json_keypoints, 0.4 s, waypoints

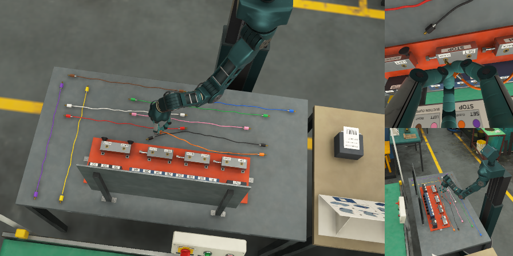R 400 -356 147, 33 -1 -94, 60 77 20, 1, tips 0 0 150, 11 6 152, -12 7 151. Base. Camera 1121 -225 1927, -39 1 -92, -12 99 6
{"arm": {"points": [360.5, -354.8, 260.2, 393.5, -363.8, 144.7, 406.3, -347.5, 149.0], "thumb": [0.0, 0.1, 149.5], "index": [11.2, 6.5, 151.7], "middle": [-11.8, 6.8, 151.5]}, "base": [0.0, 0.0, 0.000]}

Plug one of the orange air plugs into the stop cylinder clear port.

{"arm": {"points": [372.6, -390.2, 253.9, 422.0, -387.9, 143.0, 445.7, -364.1, 160.5], "thumb": [0.0, 17.4, 137.3], "index": [-15.8, -8.5, 130.7], "middle": [15.2, -8.2, 131.5]}, "base": [0.1, 0.0, 0.000]}
